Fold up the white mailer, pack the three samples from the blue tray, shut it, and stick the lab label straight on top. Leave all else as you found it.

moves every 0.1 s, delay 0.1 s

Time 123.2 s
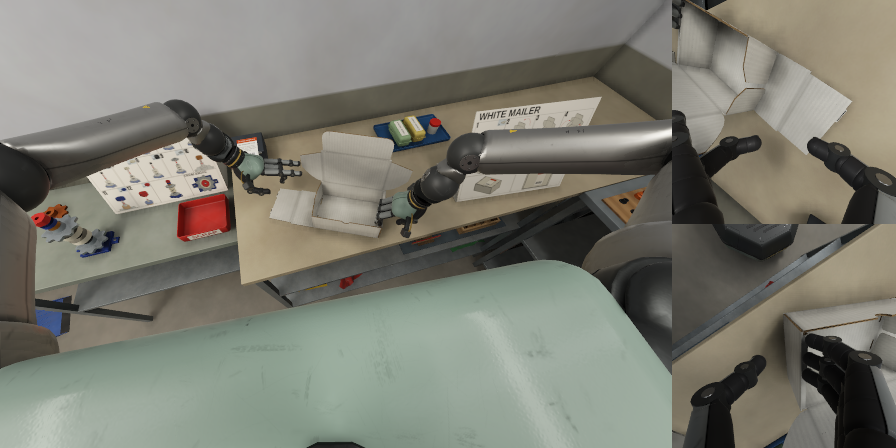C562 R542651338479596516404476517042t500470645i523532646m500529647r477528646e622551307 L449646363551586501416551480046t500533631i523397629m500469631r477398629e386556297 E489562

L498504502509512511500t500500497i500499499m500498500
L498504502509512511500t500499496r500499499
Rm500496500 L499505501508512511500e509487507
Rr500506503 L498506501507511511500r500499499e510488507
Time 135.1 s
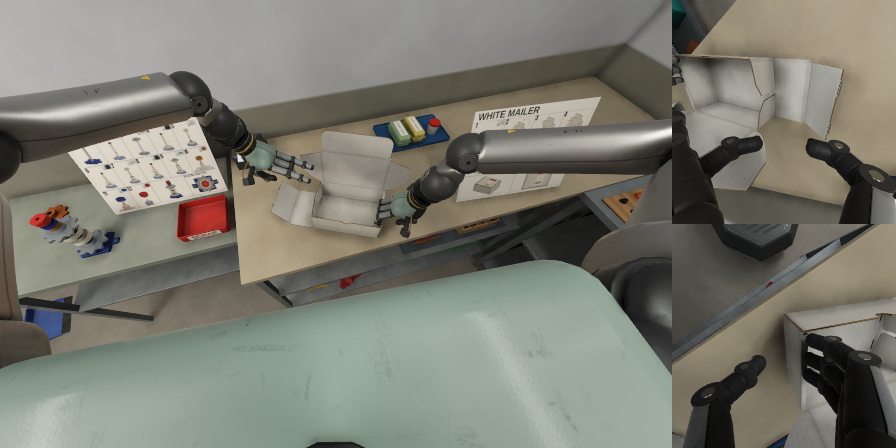C562 R542652338479596516404476518042t500470645i523533647m500530646r477529647e621551307 L455636362544589504412543523042t500531629i523397629m500472630r477399631e388544299 E489562

L466535506497503482500t500495500m500505500
L478536505497502483500t500497500
Ri500494499 L490536502497502486500t500497500
L501533500499502490500t500501499i500501501m500502499r500499499
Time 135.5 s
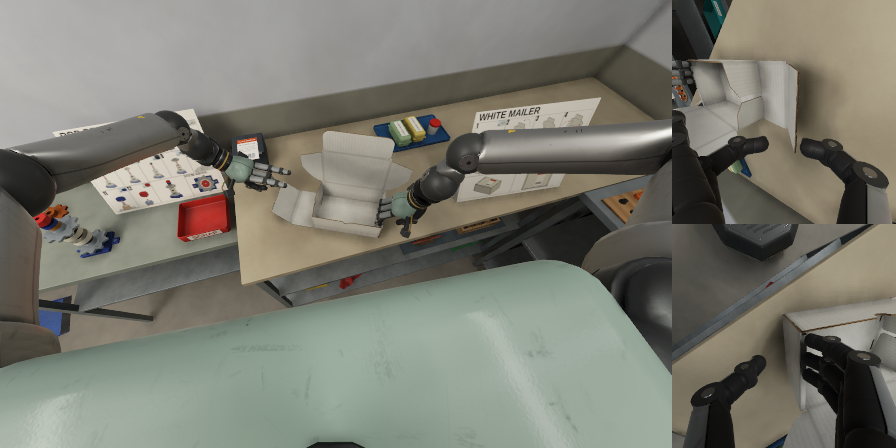C562 R542652338479597516404476518041t500470645i523532647m500529646r477528647e622551307 L443651364567574498428566522031t500526629i523397629m500477630r477399631e386558296 E489562

Rm500506504 L512527498500500494500t500498498i500504504m500507498r500501501
L518522496t500499500i500499500m500500501r500498498
L521519496500500500500t500498500i500501500m500502500r500499499
L520518497t500499501i500499499m500497502r500498498
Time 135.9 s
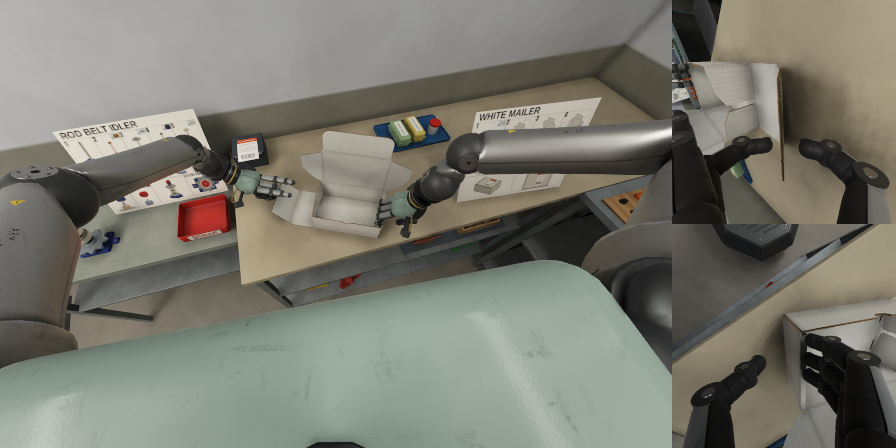C562 R542652338479597516404476518041t500470645i523532647m500529646r477528647e622551307 L448662363573568497434572523027t500524628i523398630m500480630r477399631e391569298 E489562

L512511498i500498498r500497497
Rm500506504 L504504499m500498501r500497497
Rm500506504 Lm500499500
Lr500497497
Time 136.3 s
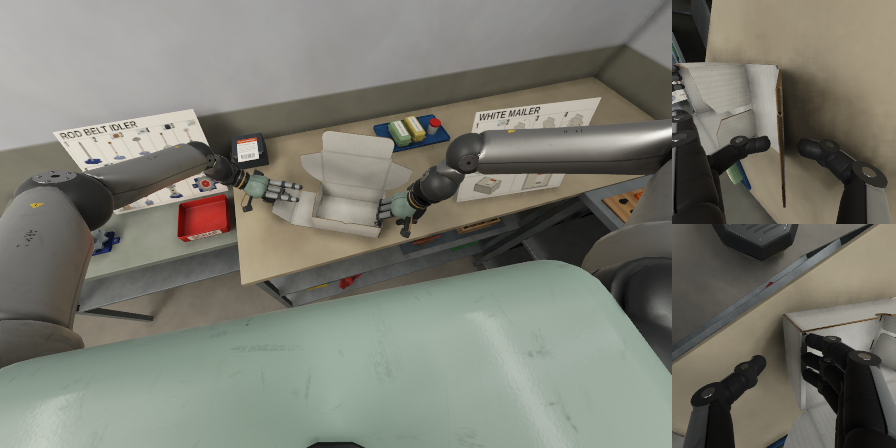C562 R542652338479596516404476518041t500470645i523532647m500529646r477528647e621551307 L452666363572569497434571523027t500523629i523400631m500478631r477400631e394572299 E489562

Rm500507504 Lt500501500
hold
Lt500499500i500498498m500502500r500498498
Lt500495500m500505500
Lm500505500
Lm500505500r500497497
Lt500497500m500505500
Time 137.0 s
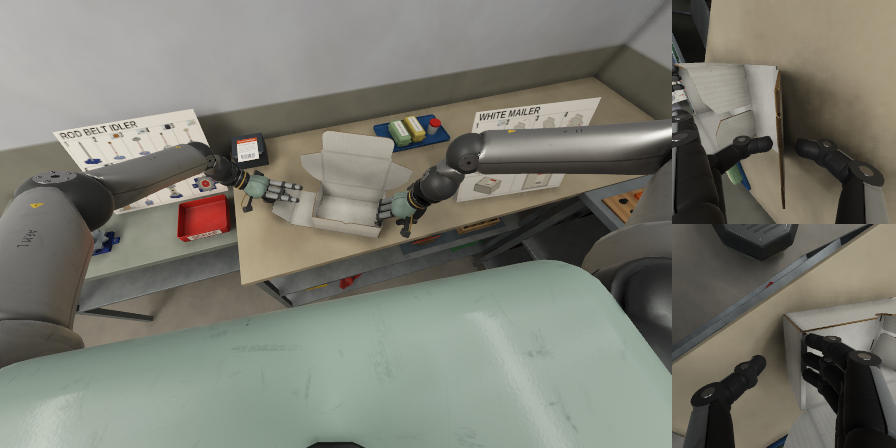C562 R542652338479597516404476518042t500470645i523532647m500529646r477528647e621551307 L452666363572569496434571523021t500520629i523400632m500482631r477401632e394572299 E489562

Ri500494498 Lm500505500
Lt500497500m500505500
Lt500496500m500505500
Lt500496500m500505500
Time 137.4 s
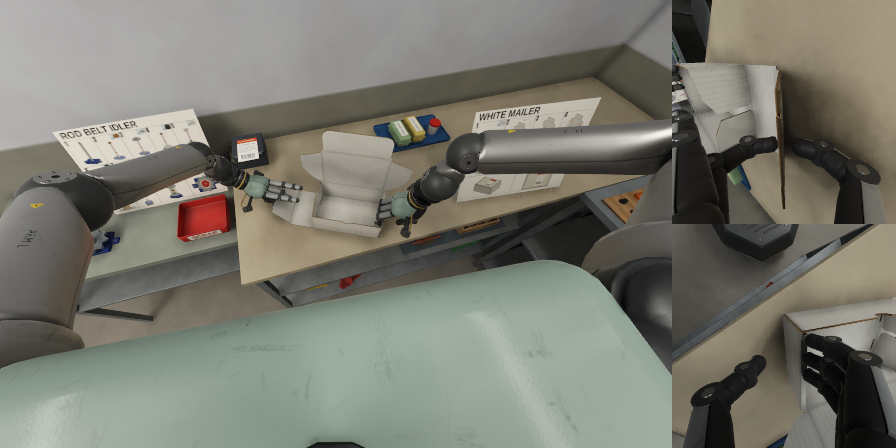C562 R542652338479597516404476518042t500470645i523532646m500529646r477528647e621551307 L452666363573569496434571523012t500517629i523400632m500487631r477401632e394572299 E489562

Ri500493499 Lt500496500m500505500
Lt500496500m500505500
Ri500493500 Lt500496500m500505500
L501498500500500501500t500495499
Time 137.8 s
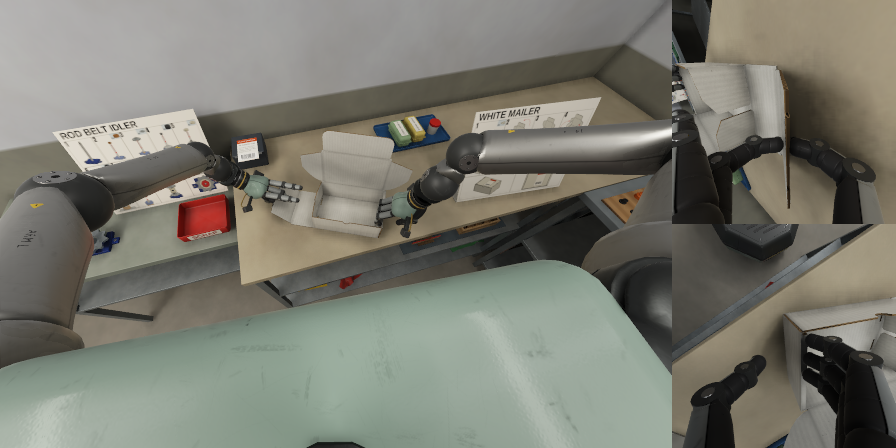C562 R542652338479597516404476518042t500470645i523532646m500529646r477528647e621551307 L452666363573569496434571523003t500513629i523400632m500493631r477401632e394572299 E489562

L506486500501499507500t500499498m500503497
L512474499502497514500t500496497i500500499m500508494r500499499e485471499
L516469497503497517500t500493494i500503502m500513490r500502502
L519470496503498517500i500505504m500513491r500505504
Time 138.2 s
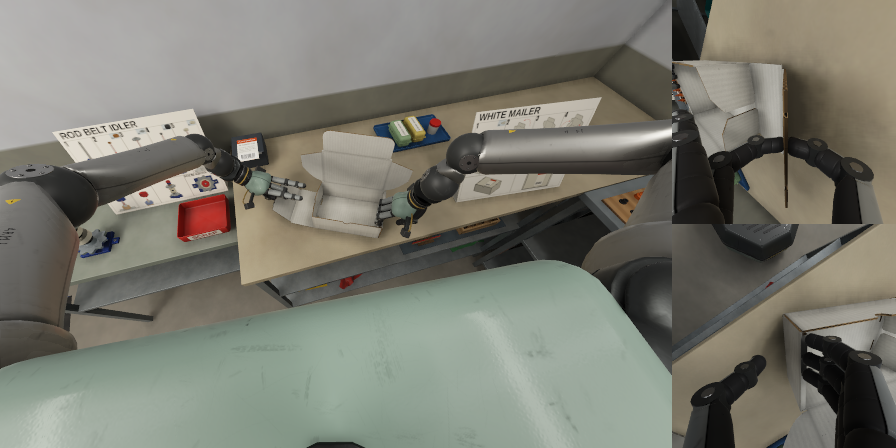C562 R542651337479597516404476518041t500470645i523532647m500529646r477528647e622551307 L455659362562578500424561523000t500511629i523402633m500495630r477402633e389562298 E489562

L523472496503498518500t500492495i500505504m500513491r500506504
L526476495503497517500i500503502r500506504
Rm500508503 L530479495503498517500i500502502r500506504
L533482494503498517500i500502501m500514491r500507504
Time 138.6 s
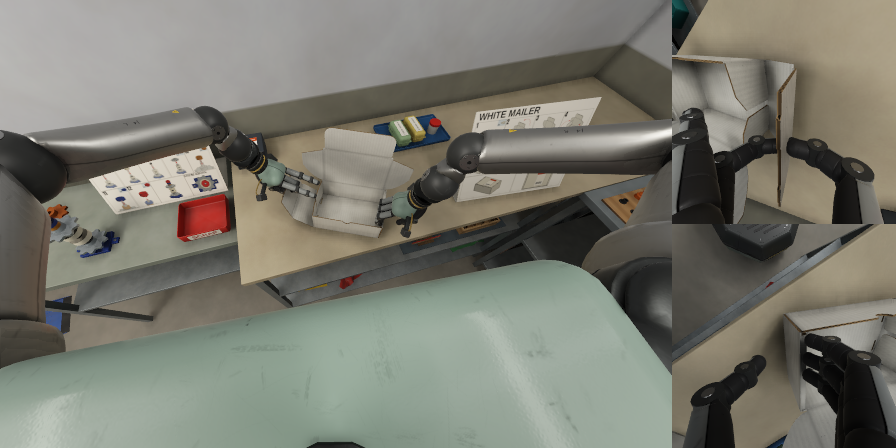C562 R542651338479597516404476518041t500470645i523532647m500529646r477528647e621551307 L464648360540592506410538522000t500511628i523409639m500495630r477409638e394552303 E489562

L535487493503498518500i500502501r500507504
Rm500508504 L536491493502498517500
L537496493502498517500r500505503e559485521
L535499493502497516500
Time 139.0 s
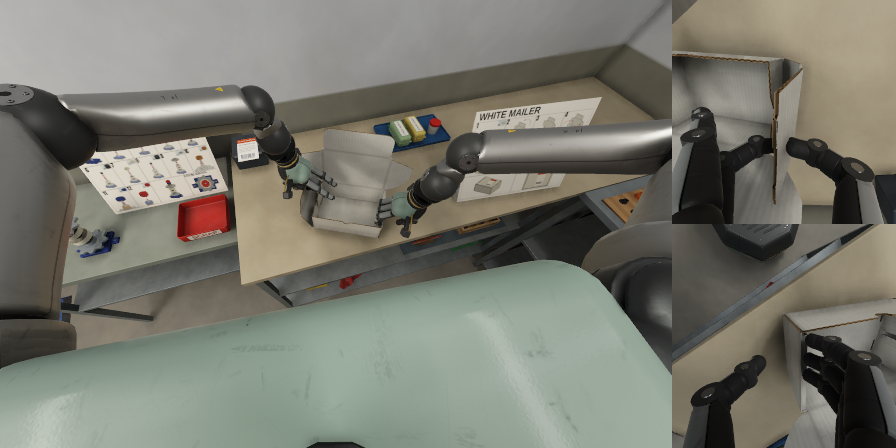C562 R542652338479597516404477518042t500470645i523533647m500529646r477528647e621551307 L478642358514598512403511520000t500511628i523415643m500494631r477416642e414544312 E489562

L523501495502498510500
L509502498
Rm500507505
hold
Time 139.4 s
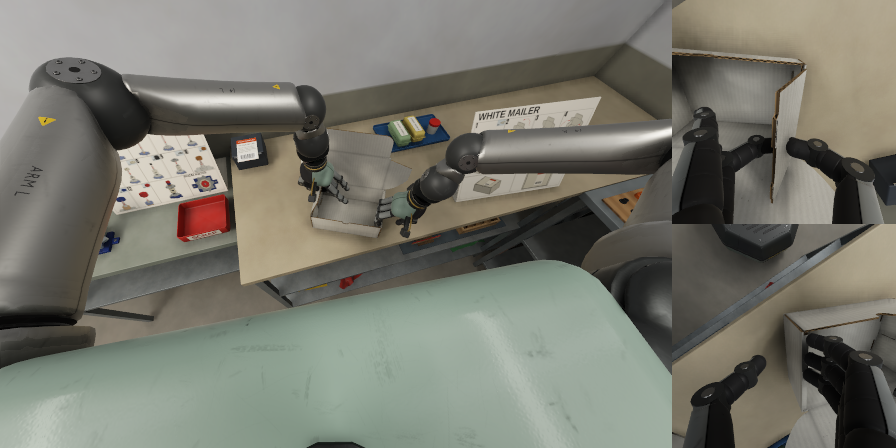C562 R542652338479596516405476518043t500470645i523534647m500531646r477529647e620551307 L484642357501599515402498518000t500511628i523416643m500494631r477419644e424543315 E489562

Rr500499500
Ri500492499
Rm500507504 Lt500494497i500496498m500512492
Lt500498499i500499499m500504498
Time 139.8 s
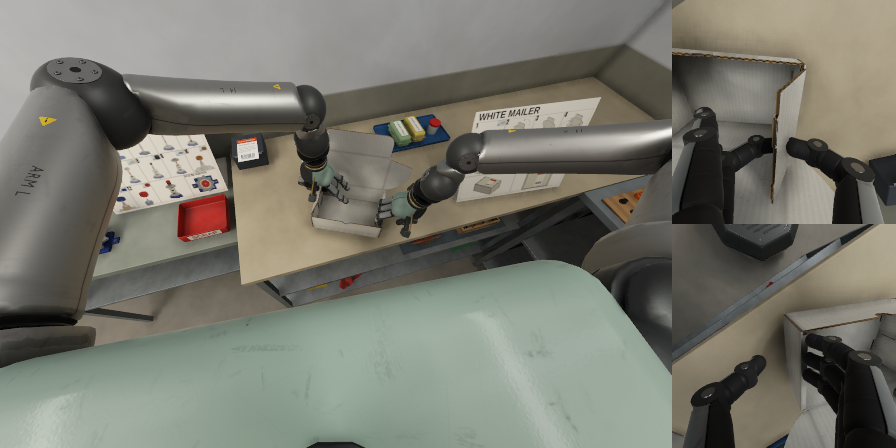C562 R542652338479596516404476518042t500470645i523533647m500530647r477529647e621551307 L485642357501599515402498518000t500511628i523416643m500494631r477419644e424543315 E489562

Lt500501500i500501500m500501500
Li500501501m500499500
Lt500501500
Lm500499499
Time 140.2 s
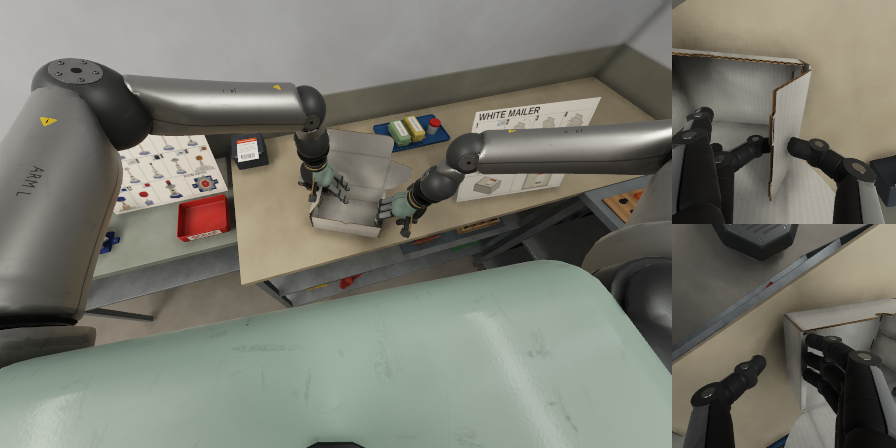C562 R542652338479596516404476518042t500470645i523533647m500530647r477529647e621551307 L485642357501599515402499518003t500513629i523416643m500493633r477419644e425543315 E489562

Lt500503500i500498499m500497499r500496498
Lt500507501i500492495m500491498r500490494
Ri500491499 Lt500512500i500488491m500488498r500485490
Lt500516500i500492494m500488499r500485490
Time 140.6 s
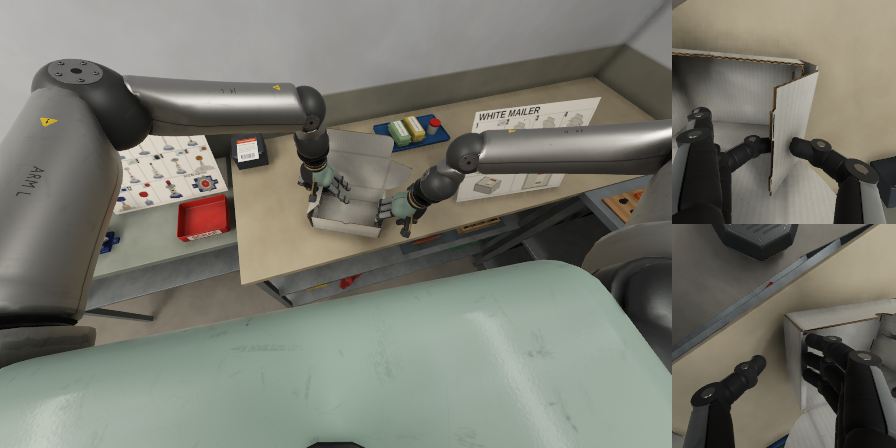C562 R542652338479596516404476518042t500470645i523533647m500530647r477529647e621551307 L485642357502599514402499518013t500517629i523411640m500487631r477413641e424543315 E489562

Rm500506504 Lt500518499i500489491m500489500r500489492
Lt500518497i500489491m500490500r500493494
Lt500518501i500491492m500491500r500496496
Lt500510502i500493494
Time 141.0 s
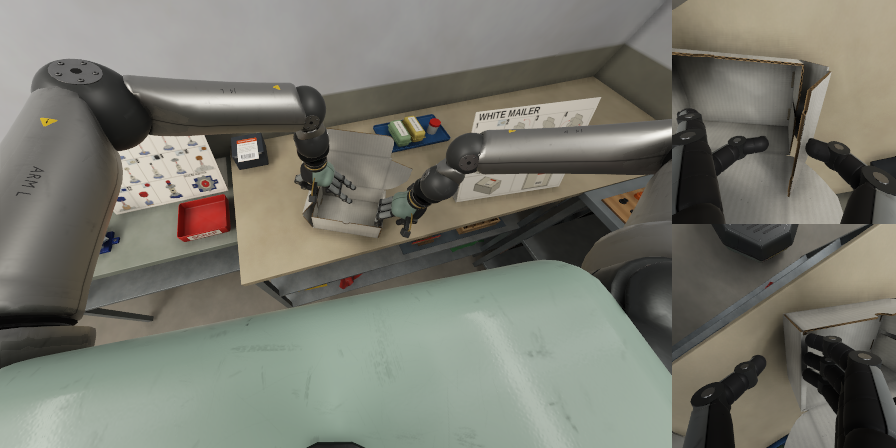C562 R542652338479596516404476518042t500470645i523533647m500530647r477528647e621551307 L485642357502599514402499518045t500537628i523402634m500474631r477400632e424543315 E489562

L499499500t500499503i500496496m500497500r500498498
L495492501499500498500t500493502r500498498
L490484502499501496500t500492502
Rm500506503 L485480503499501494500t500494501r500498498
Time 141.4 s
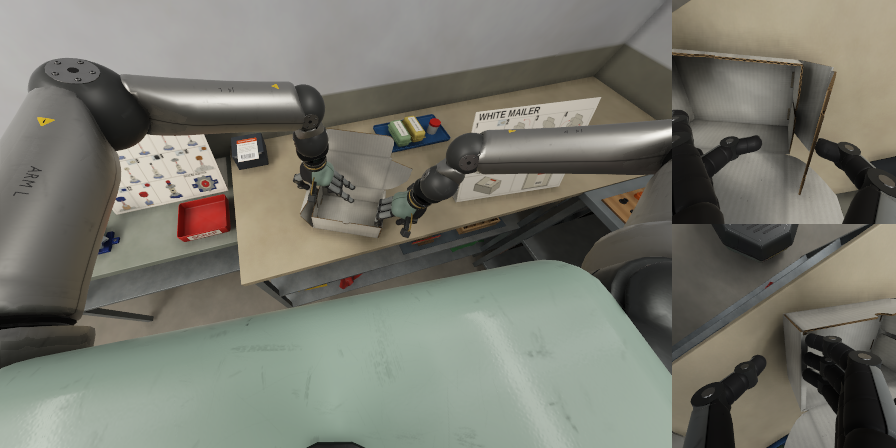C562 R542652338479596516405476518042t500470645i523533647m500530647r477528647e621551307 L484641357503599514402500518053t500541630i523399630m500470631r477403634e423543314 E489562

Ri500491498 L481480503498501493500t500496500
L473480505498501490500t500498499
L466480507498502488500
L460486507497502487500t500499498
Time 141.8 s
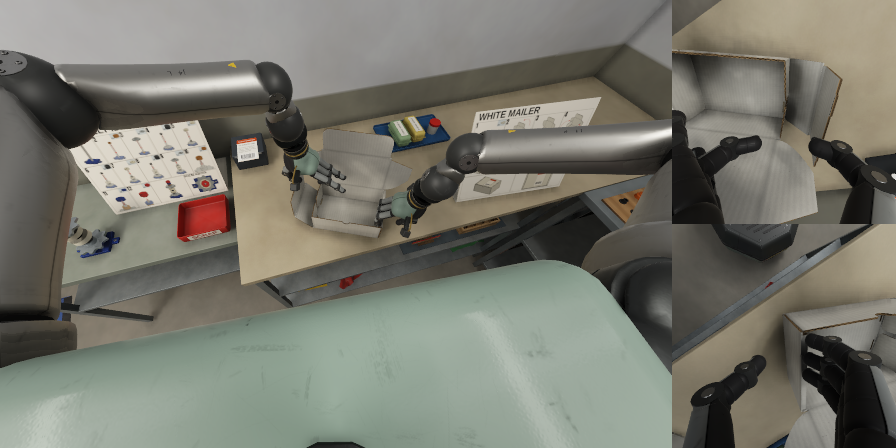C562 R542652337479596516405476518042t500470645i523533646m500530646r477528647e621551307 L476632358514598512403512520048t500535631i523398629m500469631r477404635e408539310 E489562

Ri500491499m500506504 L460492506497502487500t500498498
L475498503499501492500t500498499
L491499501500500497500
hold
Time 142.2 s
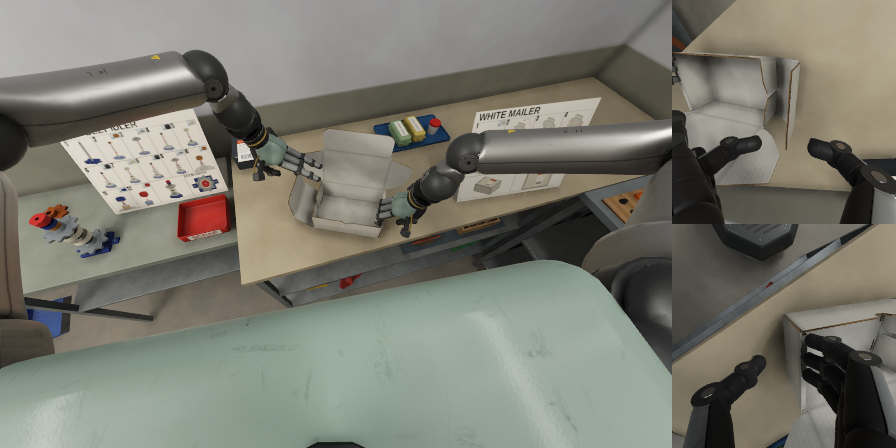C562 R542652338479597516404477518041t500470645i523532646m500529646r477528647e622551307 L462628360531595508407528521046t500534629i523398629m500469631r477405635e392541302 E489562

Lt500499500
hold
hold
hold
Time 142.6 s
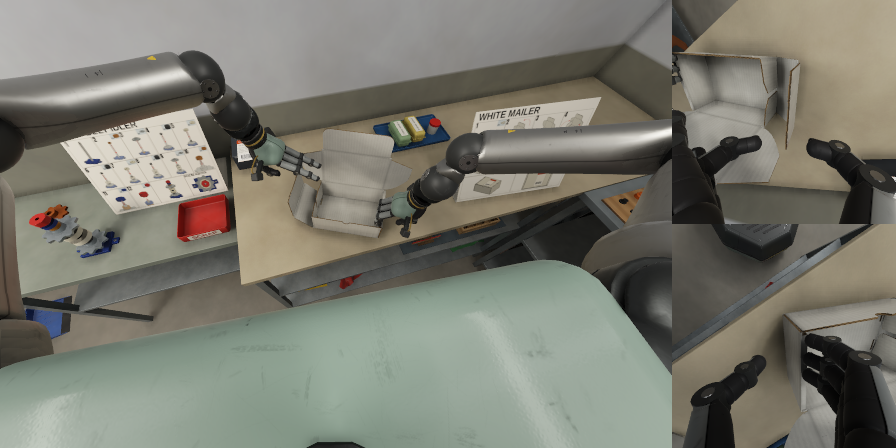C562 R542652338479597516404476518042t500470645i523532646m500529646r477528647e621551307 L462628360531595508407529521045t500532629i523398629m500469631r477405635e391541301 E489562

hold
Lt500501502i500501501m500498502r500497497
Lt500510510i500508507m500489510r500503502
Lt500524516i500518513m500474516r500507505
Ri500492499m500507504 Lt500536514i500524515m500468514r500513508
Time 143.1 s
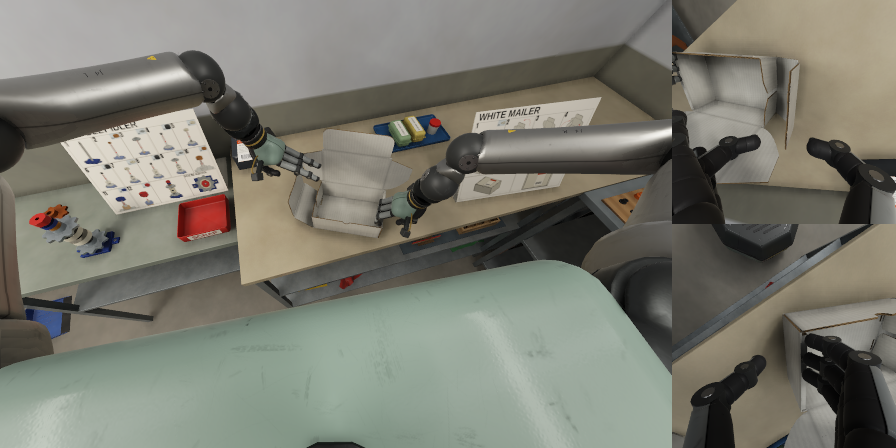C562 R542652338479597516404476518042t500470645i523532646m500529646r477528647e621551307 L462628360531595508407529521051t500535632i523399631m500466634r477407637e391541301 E489562

Lt500534506i500521511m500473506r500516507
Li500513506m500486501r500511504
Lm500491499
hold
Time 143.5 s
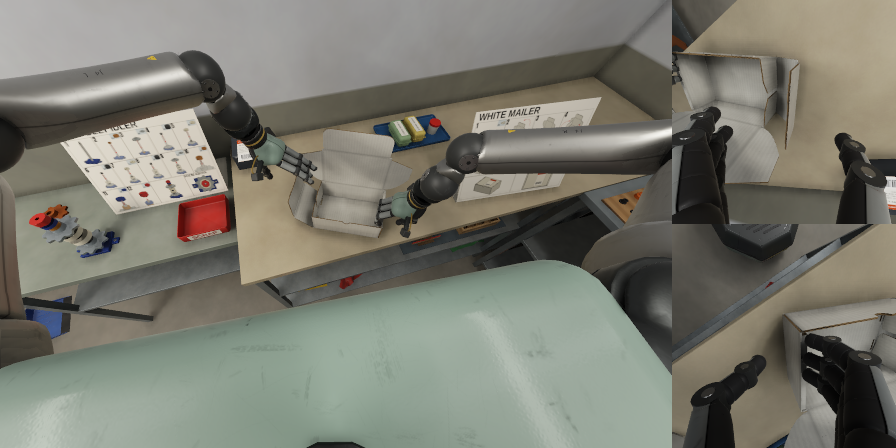C562 R542652338479597516404476518042t500470645i523532646m500529646r477528647e621551307 L462628360531595508407529521126t500574645i523425646m500430647r477426647e391541301 E489562

hold
Rm500507505 L493500505502499501500t500496500i500504500m500504500r500503500
L485500509504498502500t500493500i500508500m500509500r500507500
L482500510504498502500t500490500i500510500m500511500r500510500
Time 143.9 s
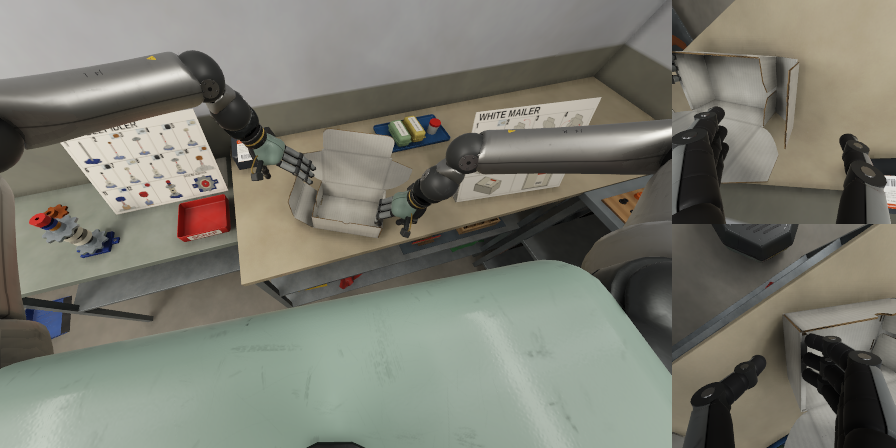C562 R542652338479596516404476518042t500470645i523532646m500529646r477528647e621551307 L460628362530595511406527521126t500573645i523429647m500429647r477428647e390541300 E489562

L482501509504498502500t500489500i500510500m500511500r500510500e493497495
L481501510505498502500t500491500i500510500m500510500r500510500e494497495
Rm500508504 L482500510505498502500t500493500i500510500m500511500r500510500
Ri500492500 L482499510505498502500t500494500i500511500m500511500r500511500
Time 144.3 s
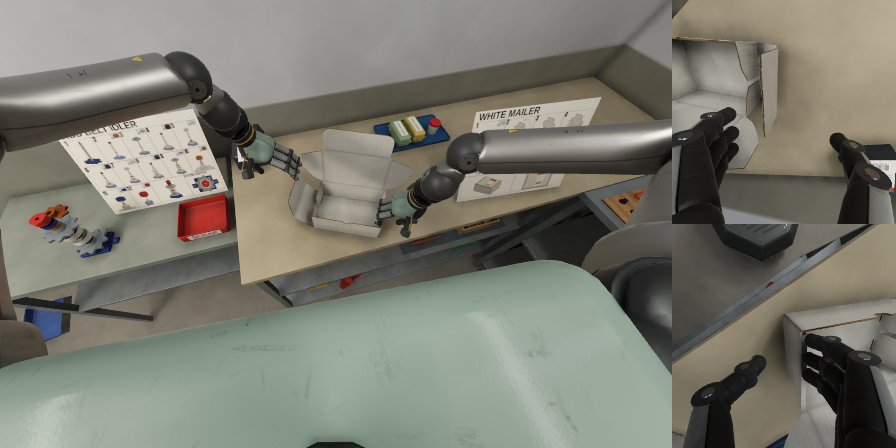C562 R542651338479596516404476518041t500470645i523532646m500529647r477528647e621551307 L453628366527595517405524520103t500562645i523440647m500442647r477439647e388540299 E489562

L483500510505498503500t500494500i500511500m500511500r500511500
L484502509505498502500t500493500i500511500m500511500r500511500
Ri500492499 L486504508504498501500t500492500i500511500m500511500r500511500
L489509505t500491500i500512500m500510500r500512500
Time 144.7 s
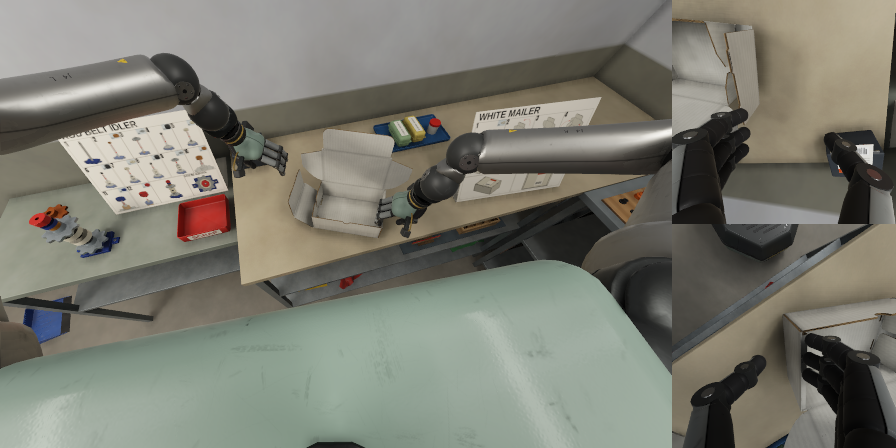C562 R542651338479596516404476518042t500470645i523532647m500529647r477528647e621551307 L445628370524594525404519519083t500556646i523453647m500455647r477453647e384540296 E489562

L492513504501499499500t500491500i500505500m500505500r500505500
L496516502t500490499i500505500m500503500r500505500
Ri500492498m500508503 L498517500500500498500t500490499
L500518500500500498500t500500499i500501500r500501500
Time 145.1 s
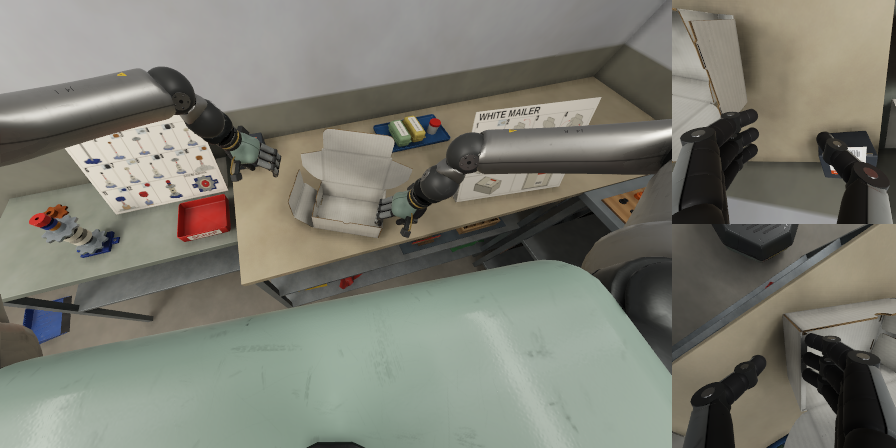C562 R542651338479596516404476518042t500470645i523532647m500529647r477528647e621551307 L441634372524593527404520518064t500545645i523463647m500463647r477462647e383545295 E489562

L500519500500500498500t500496499i500504499m500504499r500505499
L501517501t500499500i500501500m500501500r500501500
L502517500500500499500t500495500
L504517499t500495500i500501500m500501500r500501500e504508504
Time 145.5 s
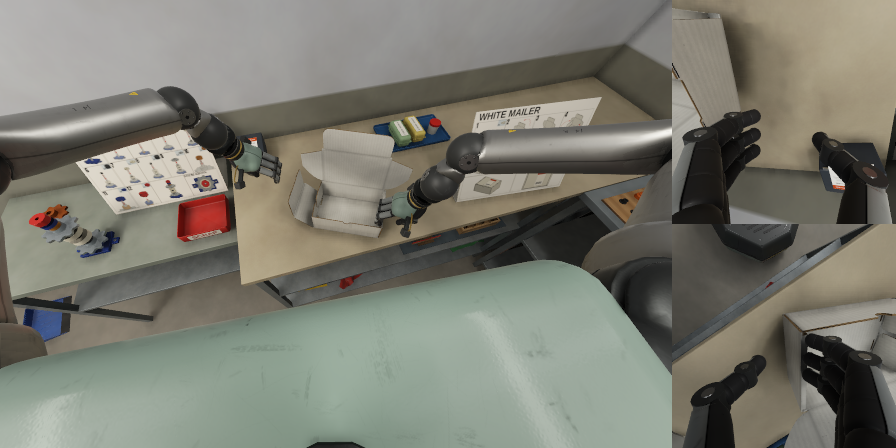C562 R542652338479597516404476518042t500470645i523532646m500530646r477528647e621551307 L441642372527593527404522518058t500541645i523465646m500465647r477465647e383550295 E489562

L504518499500500499500t500490499i500505499m500505499r500505499e504507503
L504517500t500498500i500499500m500499500r500499500
L504516499500500499500m500498500r500498500
Rm500507504 L507515498499500498500
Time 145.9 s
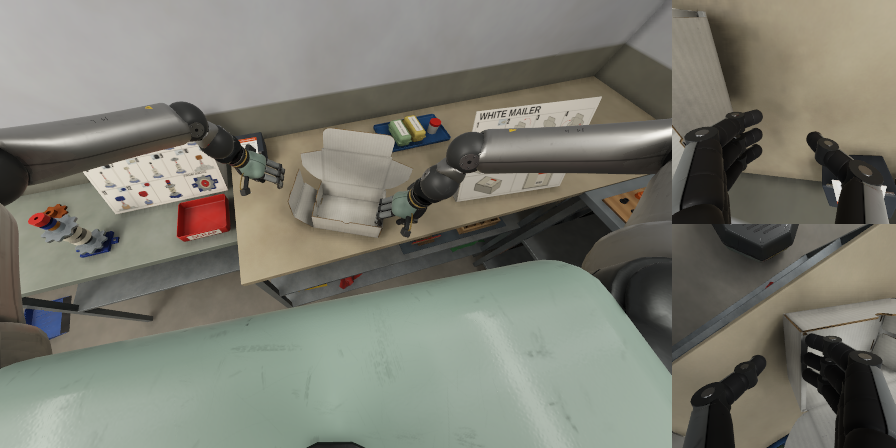C562 R542651338479597516404476518042t500470645i523532646m500530646r477528647e621550307 L443648372528592527405524518050t500535644i523467646m500467646r477467646e384551296 E489562

L508513498i500499500
L510513498500500498500
L510511498500500498500
L506506499
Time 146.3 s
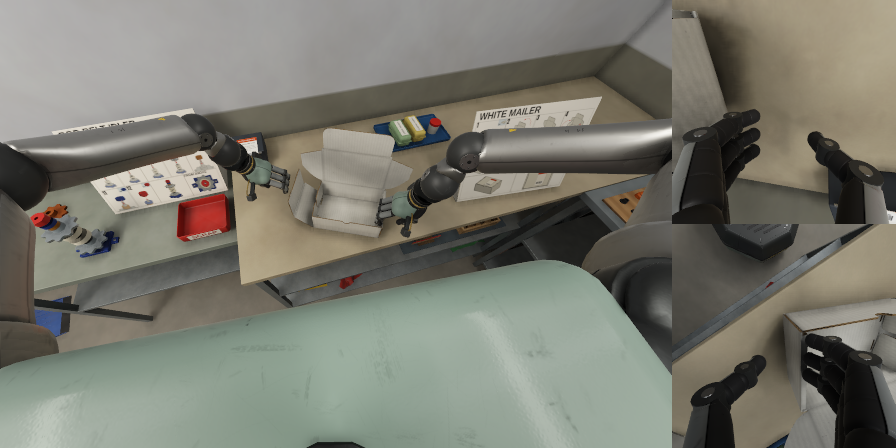C562 R542651338479597516404476518042t500470645i523532646m500530646r477528647e621550307 L446654371530592526405526518054t500537645i523465646m500465646r477465646e386556297 E489562

L502502500
hold
hold
Rm500507505
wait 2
Ri500492499 L499500500
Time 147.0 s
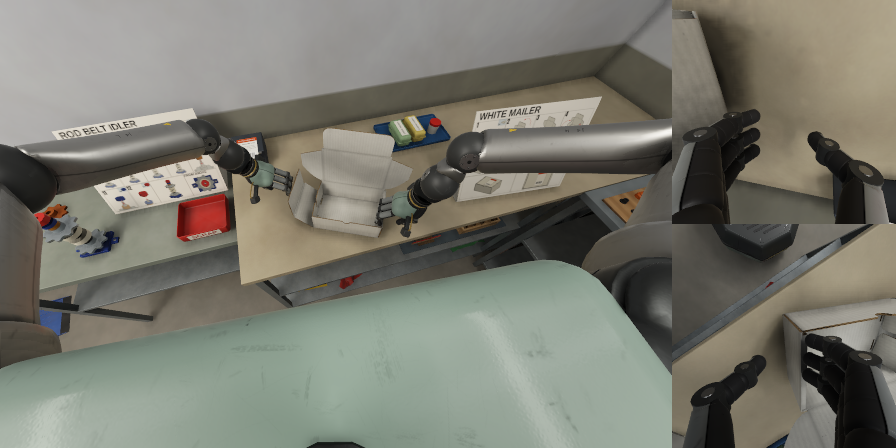C562 R542651338479597516404476518042t500470645i523532646m500529647r477528647e621550307 L448656371531591526405527518054t500537645i523465646m500465646r477465646e386557297 E489562

hold
Rm500507504
hold
L502499499500500499500
Ri500492500 L509497495499500496500
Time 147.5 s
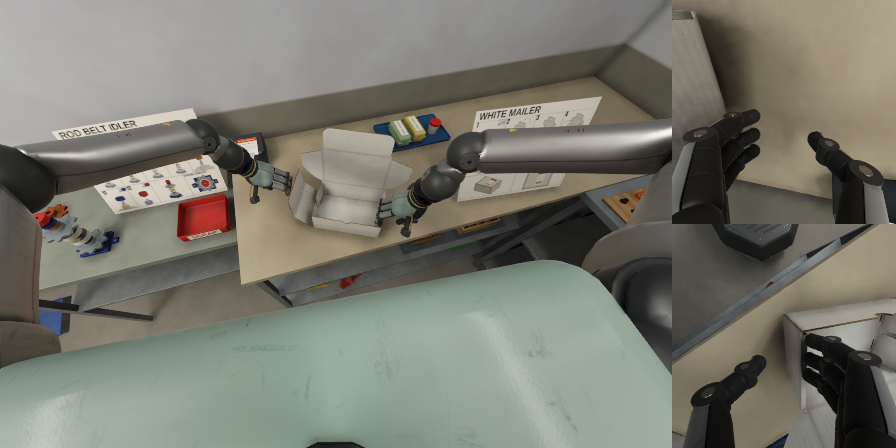C562 R542651338479596516404476518042t500470645i523532646m500529647r477528647e621550307 L447656371532591526406528518054t500537645i523465646m500465646r477465646e386557297 E489562

L517494490498500491500
L524489493498500486500
L528486499497500482500
L530487500496500480500
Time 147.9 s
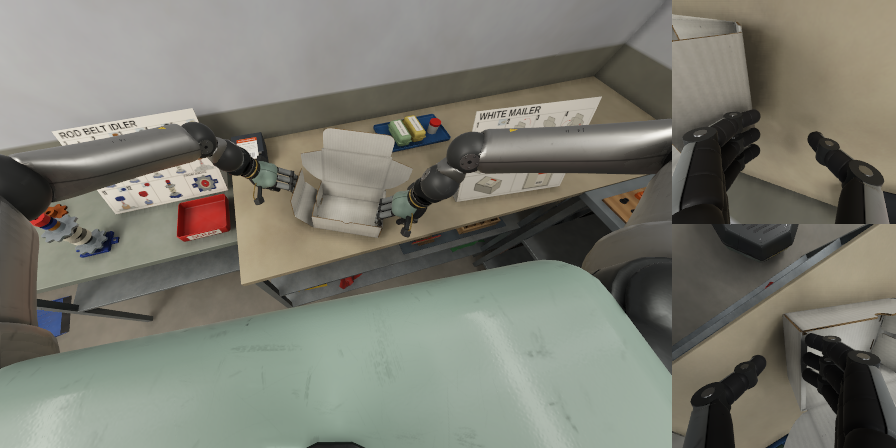C562 R542651338479596516404476518042t500470645i523532647m500529647r477528647e622550307 L456652368546586523411543517055t500537645i523465646m500465646r477465646e384559295 E489562

Ri500492499m500508503 L529490498496500478500
L529494496496500477500
L530498494496500478500e503523495
Ri500491498 L531505494496500480500
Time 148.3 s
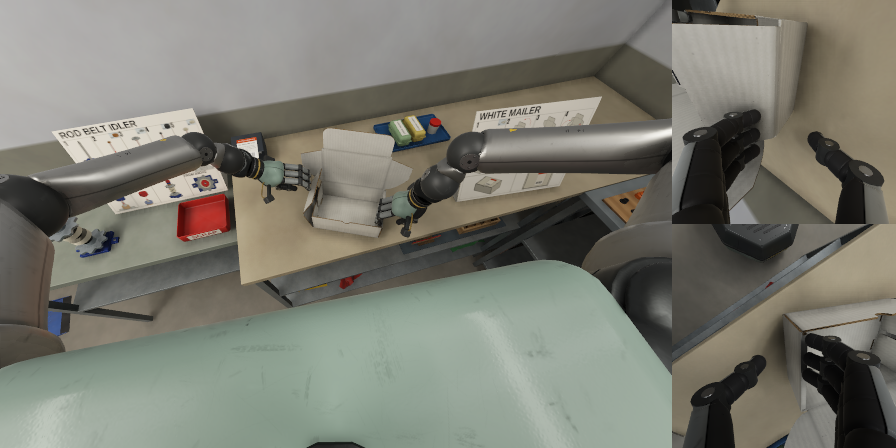C562 R542651338479597516404476518042t500470645i523532647m500529646r477528647e622551307 L471648367573565518432573512055t500537645i523465646m500465646r477465646e384569292 E489562

L532510494497500483500i500499500
L524515495500500496500
L515515496502500509500i500498500
Ri500492499 L509513495503500518500i500499501
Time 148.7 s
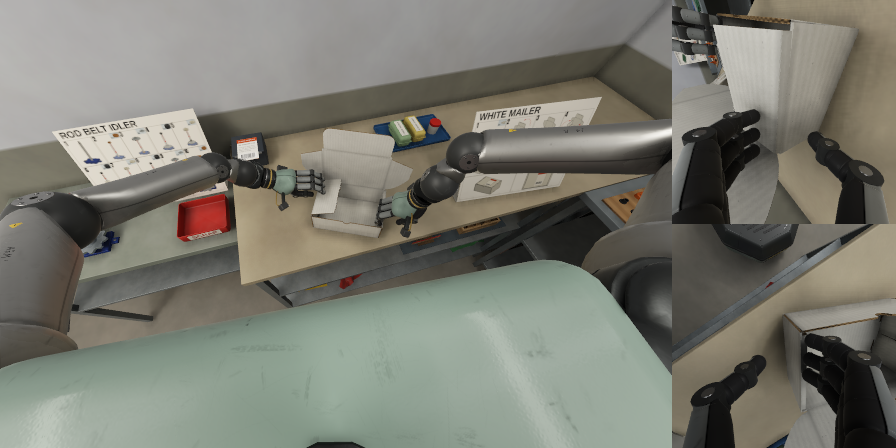C562 R542651338479597516404476518042t500470645i523532646m500529646r477528647e621551307 L481653364578560517438578511055t500537645i523464646m500465646r477465646e388576293 E489562

L507511493504500522500
L507510492504500523500
L507510492504499524500i500503500
L506509492504499524500e523482520
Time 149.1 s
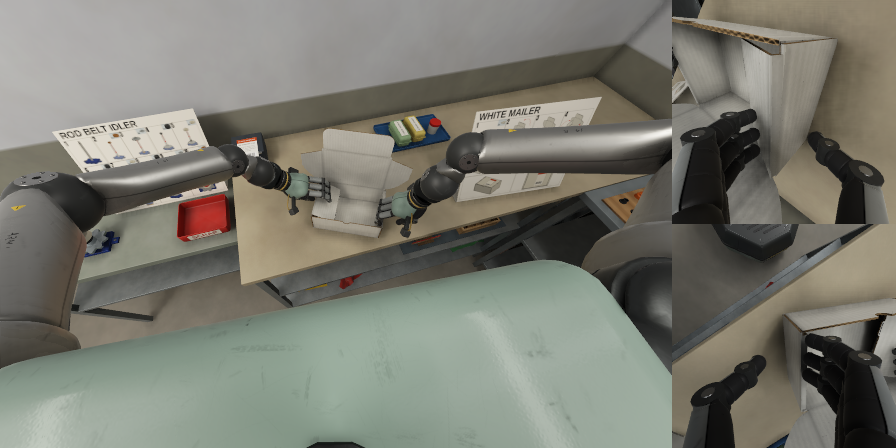C562 R542651338479597516404476518042t500470645i523532646m500530646r477528647e621551307 L483658362558579521419556515055t500537645i523461647m500464646r477465646e391571297 E489562

Rm500507504 L506508492504500524500i500504500e528482521
L505507494503501523500i500504500e536486522
L504506495500501522500i500504500e543487522
L503505498495501522500
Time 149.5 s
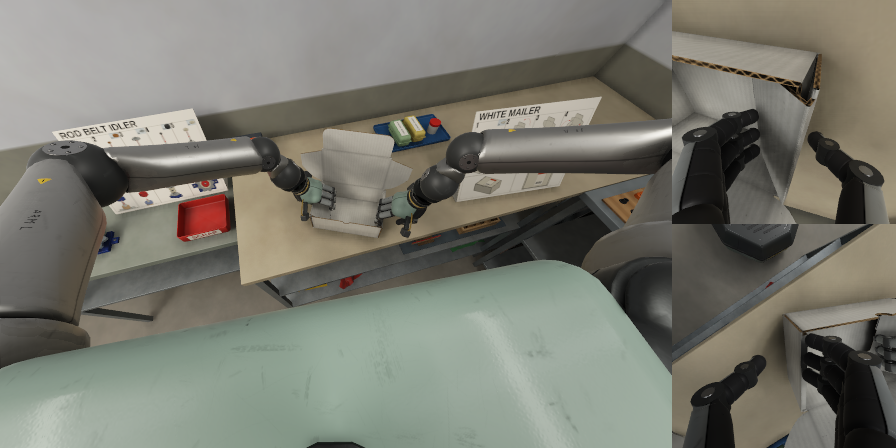C562 R542651338479597516404476518042t500470645i523532646m500530646r477528647e621551307 L484661359529593525405525517055t500537645i523464647m500464646r477465646e403565306 E489562

L503504499492502520500i500503500
L502502499494501512500
L500500500
hold
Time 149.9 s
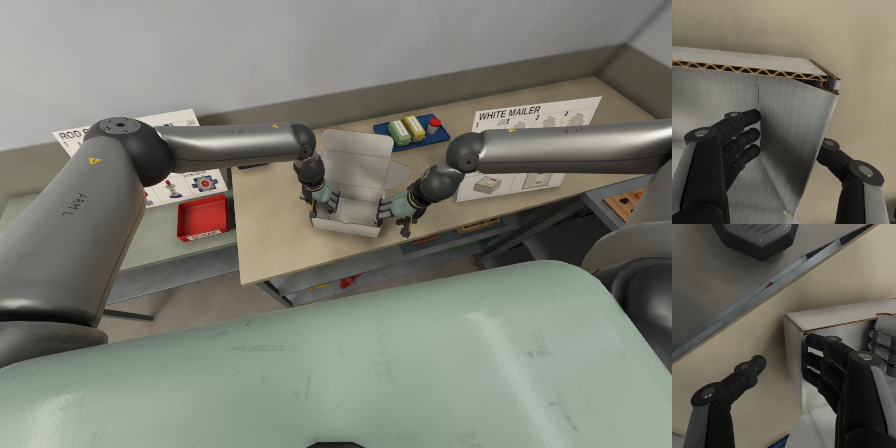C562 R542651337479596516405476518043t500470645i523533647m500530646r477529647e620551307 L484663358507598516402504518055t500537645i523465647m500464646r477465646e422560313 E489562

hold
Ri500491499m500506505
Li500502499
L500500499501500500500t500499500m500502500r500501500
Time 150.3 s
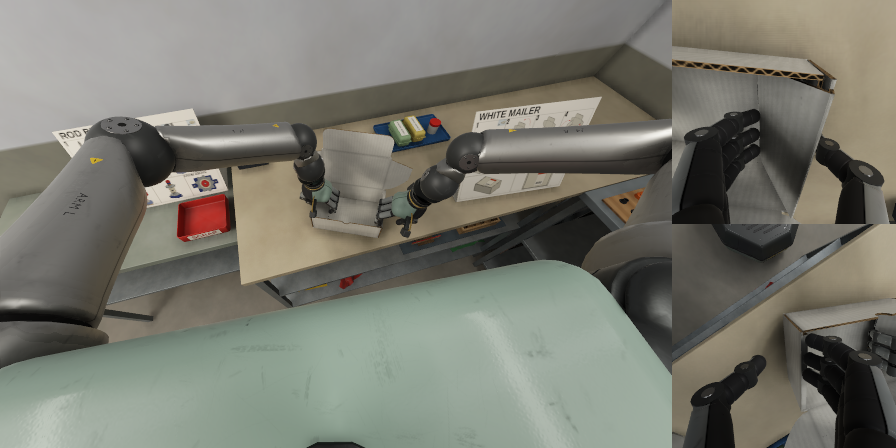C562 R542651338479596516404476518042t500470645i523532647m500530647r477528647e621551307 L485663358507598516402504518055t500537645i523465647m500464646r477465646e422560313 E489562

L498501496506500500500t500495500i500501499m500505500r500505500
Ri500491499m500506504 L496502492511500499500
L496502490512500499500t500495500i500500501m500505500r500505500
L496501491512500499500t500495500i500500501m500501500r500505500
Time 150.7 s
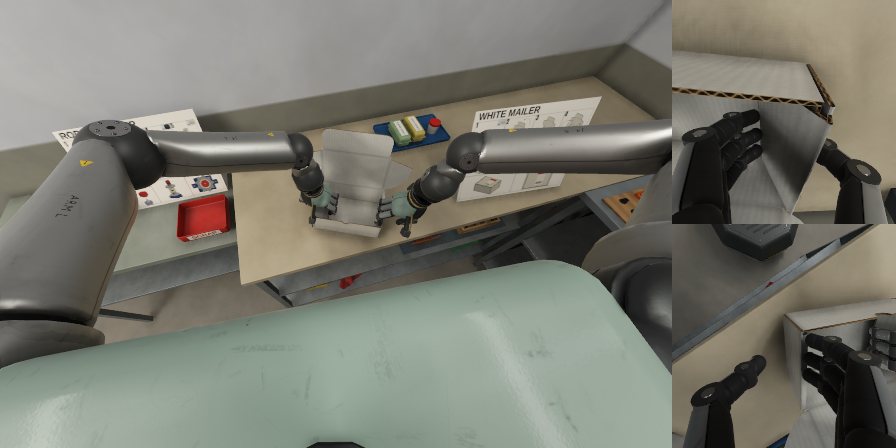C562 R542651338479596516405476518042t500470645i523532647m500530647r477528647e621551307 L484663356507596527402502518048t500533645i523465646m500468646r477468646e418561312 E489562

L496500495508500499500t500495500m500499500r500505500
L496501498t500495500m500499500r500505500
Rm500506503 L496501500501500500500t500495500i500501499r500505500
L496501501t500495500r500500501
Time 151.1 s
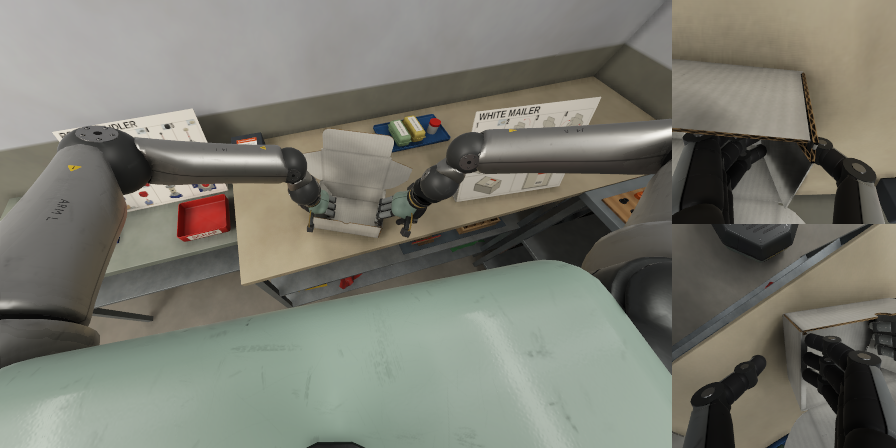C562 R542651338479596516405476518042t500470645i523532647m500530647r477528647e621551307 L482663355508593536402502518043t500528645i523463647m500467647r477473647e413562310 E489562

L495500501t500495500r500499500
L495500501t500496500
Lt500496500r500501499
Lt500496500i500501500
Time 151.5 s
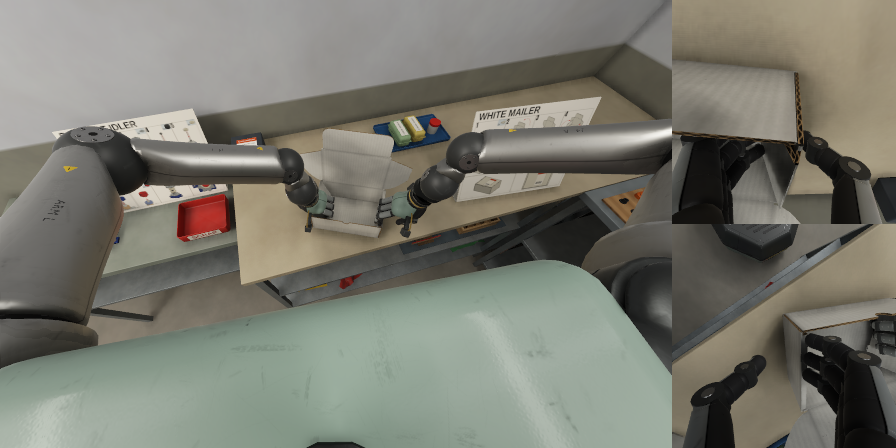C562 R542651338479596516405476518042t500470645i523532647m500530646r477528647e621551307 L481663355508593537402502518039t500523645i523463646m500466647r477470647e411562310 E489562

Lt500496500i500500501m500501500r500501499
Lt500496500i500501500
Lt500496500i500501500r500501500
Lt500496500i500501500m500501500r500501500
Lt500496500
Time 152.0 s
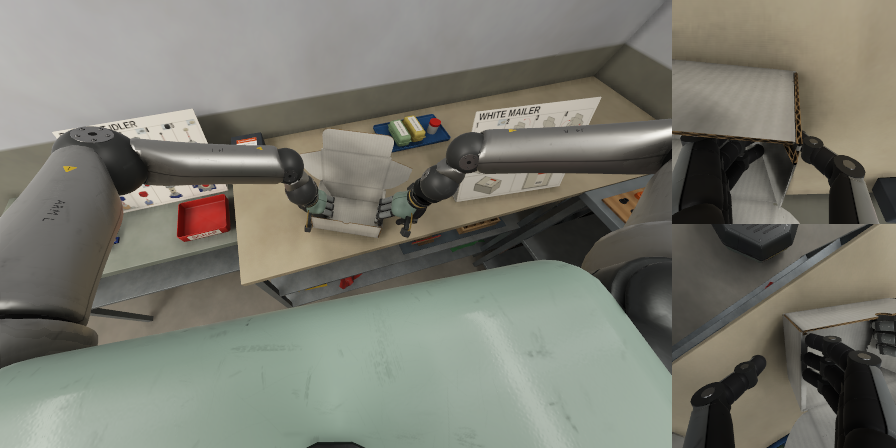C562 R542651338479596516404476518042t500470645i523532647m500530646r477528647e621551307 L481663355508593537402502518034t500518645i523462647m500466647r477470647e411562310 E489562

Ri500491498 Lt500496501
Lt500496501m500501500
Lt500495500r500501500
Lt500496498i500503499m500503499r500503499
Ri500491499 Lt500488494i500508499m500509498r500508498
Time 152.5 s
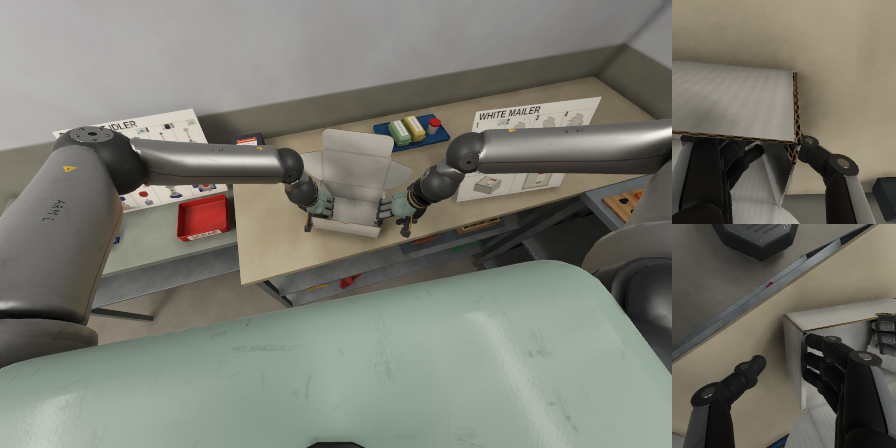C562 R542651338479596516404476518042t500470645i523532646m500530646r477528647e621551307 L481663355508593537402502518030t500514646i523462647m500466647r477469647e411562310 E489562

Lt500481489i500513498m500514497r500513497
Lt500480489i500513498m500514497r500514497
Lt500480490i500512498m500513498r500514497
hold
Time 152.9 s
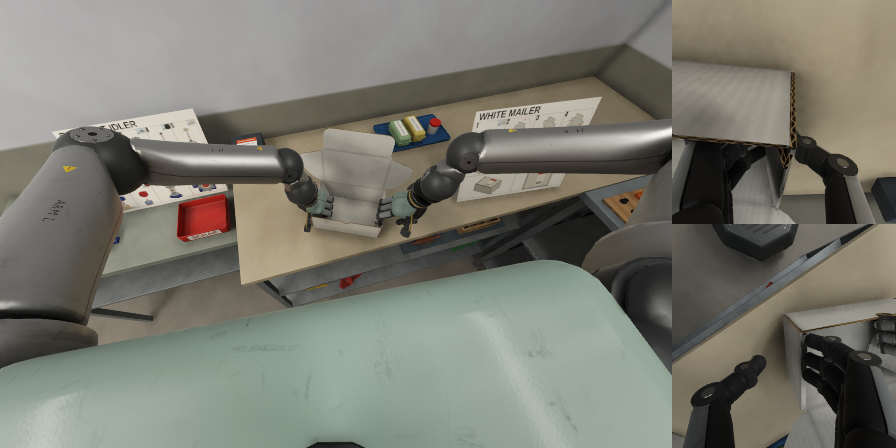C562 R542651338479597516404476518041t500470645i523532646m500529646r477528647e621551307 L481663355508593537402501518022t500510643i523467646m500470646r477473646e412562310 E489562

Li500508499
Ri500492499 Lt500483492
Lr500512497
hold
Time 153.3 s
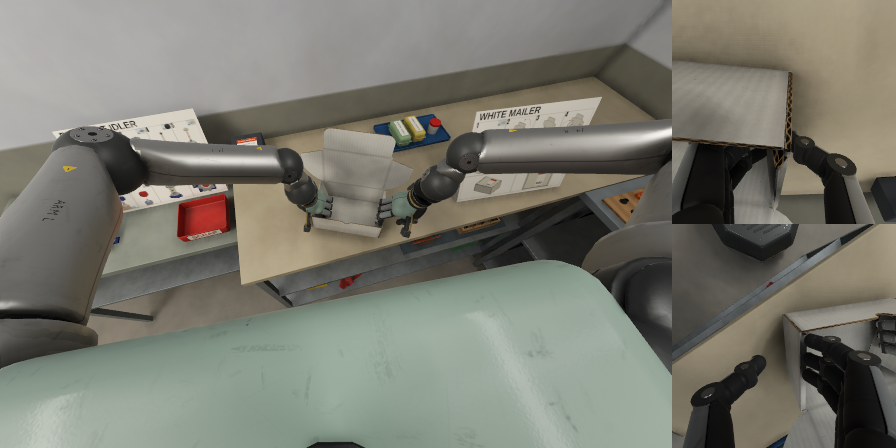C562 R542651337479597516404476518041t500470645i523531646m500529646r477528647e621551307 L480664355508593537402501518018t500508643i523470646m500472646r477475646e412562310 E489562

L501499499
Ri500493500m500507504 L500499500
L498499500
L497499500
Rm500507504 L496499501t500484492i500509498m500512497r500515496
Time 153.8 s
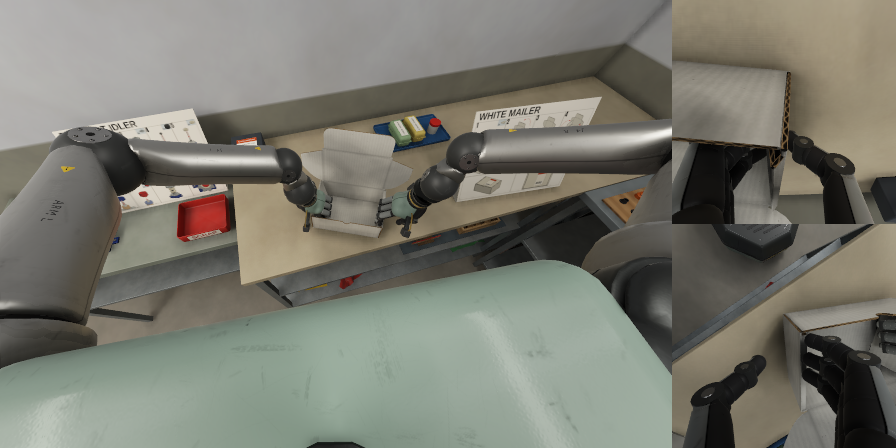C562 R542651337479597516404476518041t500470645i523532647m500529646r477528647e621551307 L480663355508593537402501518017t500506642i523470646m500472646r477474646e411562310 E489562

L496499501
Rm500507504 Lt500486493i500509498m500513497r500516495
hold
Lt500487494i500509498m500513497r500517495
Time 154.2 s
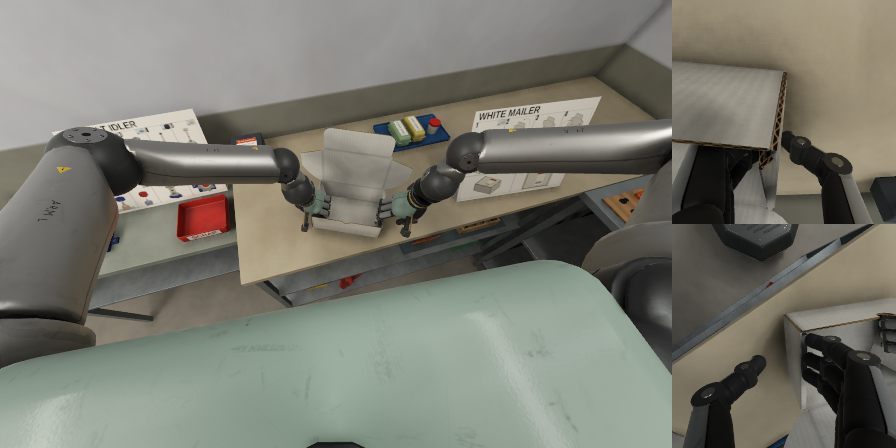C562 R542651338479596516404476518042t500470645i523532647m500529646r477528647e621551307 L479663355508593536402501519013t500504642i523471646m500473646r477474647e410562309 E489562

Ri500493499
hold
L497499501
L495499501
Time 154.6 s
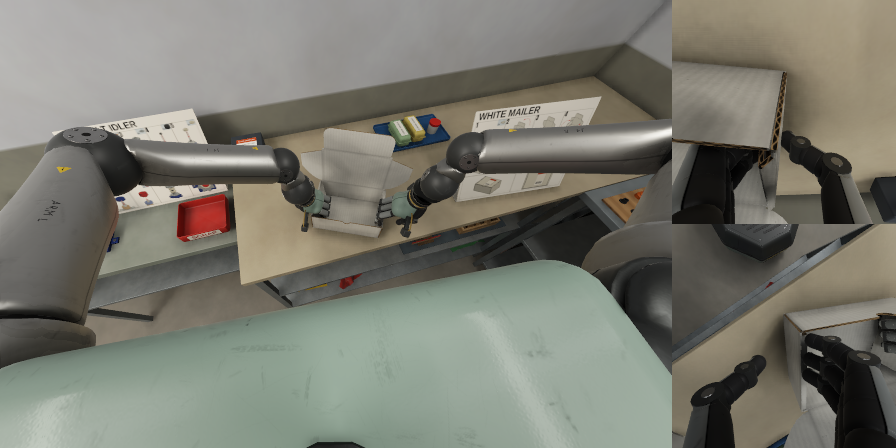C562 R542651338479596516404476518042t500470645i523532647m500529646r477528647e621551307 L479663355508593536402501519013t500504642i523472646m500473647r477475647e410562309 E489562

L494499501
L494499502t500489495m500514496
hold
Lt500491496i500509498r500518494
